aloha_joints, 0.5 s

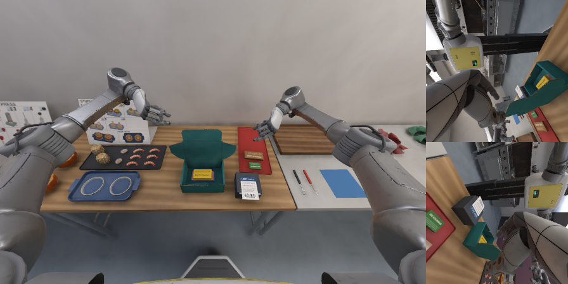R joints 60 45 -57 44 -53 105 6, 656 -213 1145, 15 70 -70, -98 20 -1, 40, tips 12 12 134, 16 90 135, 7 47 80, -11 43 71. L joints 59 51 -48 60 -45 104 16, 630 199 1256, 16 -81 -57, 98 18 1, 17, tips 15 -27 134, 17 -74 135, 7 -47 80, -11 -44 71. Torso joints 924. Base. Head 0 46. Camera 135 4 1624, 70 0 -72, 0 -100 0
[1.037, 0.883, -0.839, 1.041, -0.792, 1.821, 0.272, 0.17, 0.015, -0.027, 0.134, 0.017, -0.074, 0.135, 0.007, -0.047, 0.080, -0.011, -0.044, 0.071, 1.055, 0.777, -1.001, 0.766, -0.926, 1.840, 0.107, 0.39, 0.012, 0.012, 0.134, 0.016, 0.090, 0.135, 0.007, 0.047, 0.080, -0.011, 0.043, 0.071, 0.924, 0.000, 0.000, 0.000, -0.002, 0.799]

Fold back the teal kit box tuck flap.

[1.051, 0.864, -0.849, 1.009, -0.797, 1.828, 0.265, 0.17, 0.014, -0.027, 0.134, 0.016, -0.075, 0.135, 0.007, -0.047, 0.081, -0.011, -0.044, 0.072, 1.065, 0.759, -1.011, 0.712, -0.928, 1.859, 0.079, 0.39, 0.012, 0.012, 0.134, 0.016, 0.089, 0.135, 0.007, 0.047, 0.080, -0.011, 0.044, 0.071, 0.924, -0.054, 0.047, 0.000, -0.003, 0.798]
